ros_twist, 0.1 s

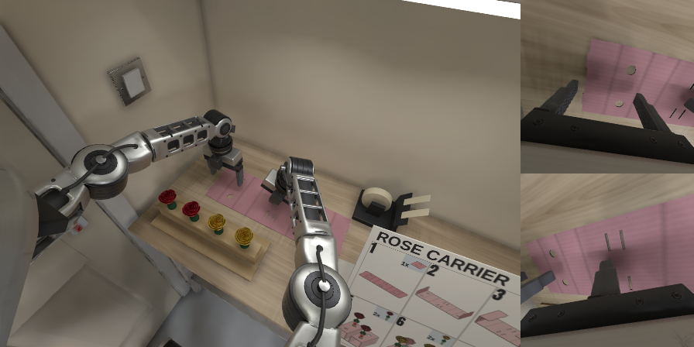R 623 1 30, 12 30 -95, -1 -95 -31, 0. L 622 172 43, -1 -5 -100, -1 -100 5, 94. Camera 227 -150 655, 57 29 -77, 47 -88 2

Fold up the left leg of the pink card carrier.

right_twist: {linear: {x: 0.004, y: 0.004, z: -0.049}, angular: {x: 0.00, y: -0.04, z: 0.00}}
right_gripper: {position: 0.000}
left_twist: {linear: {x: -0.005, y: -0.009, z: -0.078}, angular: {x: 0.00, y: -0.04, z: 0.00}}
left_gripper: {position: 0.094}
